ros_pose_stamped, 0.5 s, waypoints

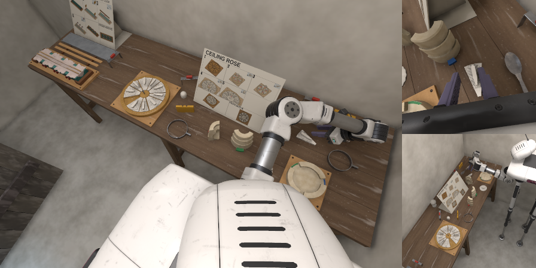R 775 -138 112, 17 62 -76, 96 -26 -1, 34. Base. Camera 166 48 965, 36 29 -89, 50 -86 -7
pose: {position: {x: 0.7747, y: -0.1381, z: 0.1123}, orientation: {x: -0.747, y: -0.568, z: -0.272, w: 0.211}}
gripper: {position: 0.0336}
base: {forward: 0.0000, left: 0.0000, turn_left: 0.000}

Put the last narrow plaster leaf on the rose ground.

pose: {position: {x: 0.7869, y: -0.1160, z: 0.0315}, orientation: {x: -0.743, y: -0.575, z: -0.273, w: 0.210}}
